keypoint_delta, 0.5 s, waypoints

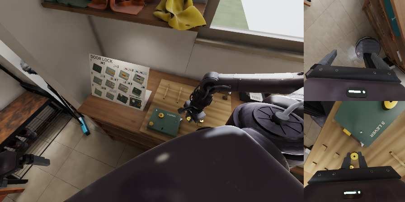R 217 602 288, 0 100 0, -41 0 91, 22. L -410 433 14, 0 100 0, 86 0 50, 110. Base. Head -30 56. Camera 697, 0 83 56, 100 0 0

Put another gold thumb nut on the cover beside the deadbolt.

R434503497511500523489500477 L500500500501499500501500500 B500500500 E500500
